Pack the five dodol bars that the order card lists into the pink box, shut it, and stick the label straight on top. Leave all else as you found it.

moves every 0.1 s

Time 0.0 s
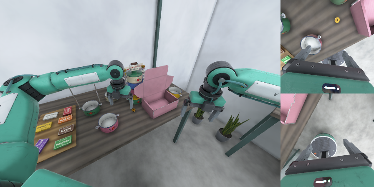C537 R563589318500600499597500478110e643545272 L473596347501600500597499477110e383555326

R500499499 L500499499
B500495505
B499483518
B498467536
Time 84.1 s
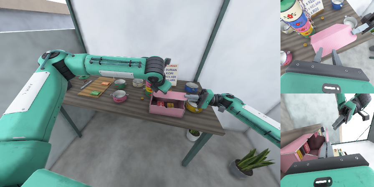C537 R565589358402500518499400495002e647590259 L532577358534580549566517427032e421534339

R499506501519500496500 L516496507493515510540
R499507501519500496500 L515497507494515509540
R499507502519500496500e496506503 L515498507494515509524
R499507502518500496500e496506503 L515499507493515510500
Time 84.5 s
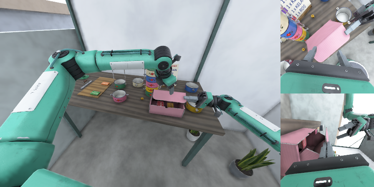C537 R565592358402500518494406468002e646594259 L539576362531589533545517412072e429534340

R499506503518500496500 L515500508493515510500
R499506503519500496500 L515501508494515509500
R499505504519501496500 L515502507494515509500
R500505504518501496500 L515503506494515510500
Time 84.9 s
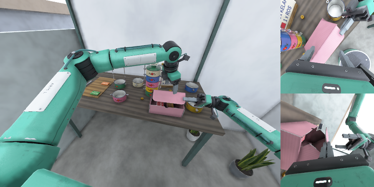C537 R565594360402500518490418443002e644598260 L546577365523596517522512403085e442535341

R500504503515500497500 L515502506493515510500
R499503502511500498500 L514501507493515510500
R499501501506500499500 L514500507494515509500
L515501506494515509500
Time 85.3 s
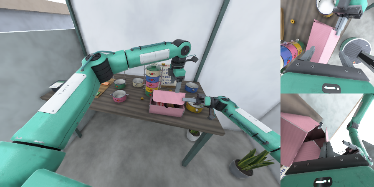C537 R565596361402500518487429431002e642600261 L553578368511599503498503400085e458537340

R499499500 L514504507494515510500
L512509506495513509500
L507519502497508505500e525509493
L502528500
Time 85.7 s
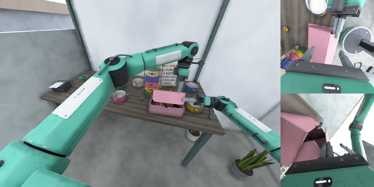C537 R565596361402500518488429431002e642600261 L558583371499600494480494402085e474540336

L498529499
L498523498
L498511498
L499503499
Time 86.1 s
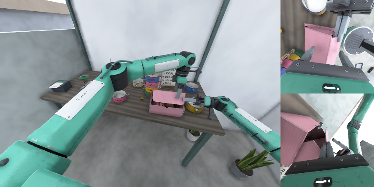C537 R565596361402500518488429431002e642600261 L558593370499600494480494402085e473545337

hold
L499499499
L498499499500500500494
L497502499
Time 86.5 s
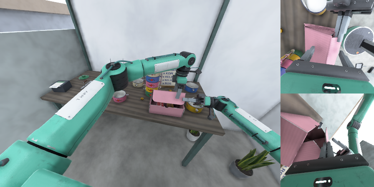C537 R565596361402500518487429431002e642600261 L558593370499600494480494402080e473545337

L496506500499500500500
L496508500498499500500
R499499500501501500510 L497507500498499500500
hold
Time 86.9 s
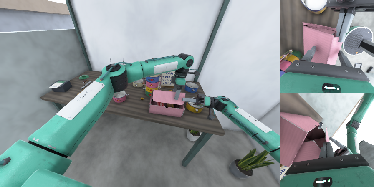C537 R565596361402500518487429431010e642600261 L557596371499600492481492402079e472547338

L498500499
hold
hold
hold
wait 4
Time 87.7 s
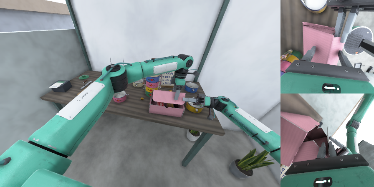C537 R565596361402500519487429430013e642600261 L557596371499600492481492402079e472547338

R498498497
R498495495500500499509
R498493494 L498499499
R497492493500500500519
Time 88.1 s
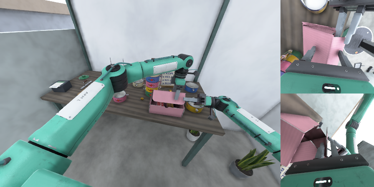C537 R565594359402500519487429430031e643600260 L557596371499600492481491402080e472547338

R497493493 L498500500500500500500
R499494494500500500512
R508495495
R518497495
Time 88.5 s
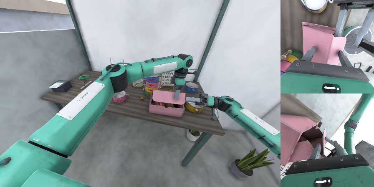C537 R567592357402500519487429431046e645599257 L557596371499600491481491402080e472547338

R528498493
R533499494501499498500
R526502503504497493500
R515505514507496489500
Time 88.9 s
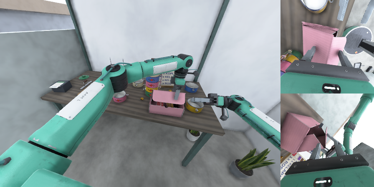C537 R579593357402506516484433427046e647596255 L557596371498600491481491402080e472547338

R506507521508495486500
R502508523508494485500
R501507524509494484500
R502507524509495484500
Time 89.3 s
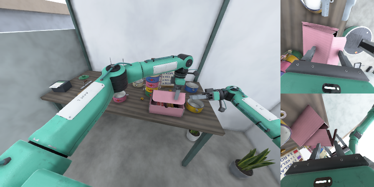C537 R581597367404525510478447418046e642591267 L557596371498600491481491402080e472547338

R502507524509495484500
R502508524509495484460
R502508524509495484460
R503508524509495484460
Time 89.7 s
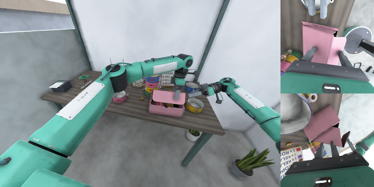C537 R582601378411545508474465410012e635585279 L557596371498600491481491402080e472547338

R503507525509495484477
R503507525509495484500
R503507525509495485500
R504507524509494484500
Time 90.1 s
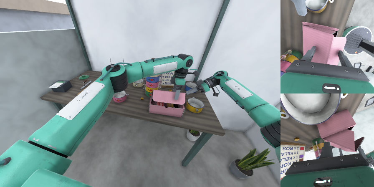C537 R584605389423563508476483405000e626578290 L557596371498600491481491402080e472547338

R504507524509495484500
R503506524509495485500
R502505519507496488500
R501502512505498492500
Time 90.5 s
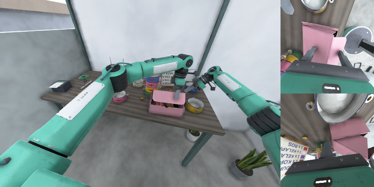C537 R586608398435575511481498402000e617572298 L557596370499600491481491402080e472547338

R501501505503499496500
hold
hold
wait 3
R498500498
